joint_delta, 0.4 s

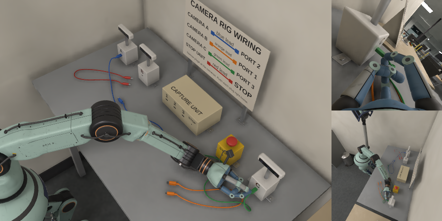R joints 27 63 65 58 -55 50, 603 -531 896, 32 -95 -6, -94 -32 13, 12, tips 0 29 102, 7 -2 143, -6 -3 143. Torso joints 218. Base. Camera 53 -809 2010, 37 51 -77, 81 -59 0

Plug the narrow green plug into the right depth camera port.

R500499502498500502502t500500500i498500496m502502496 B500500500
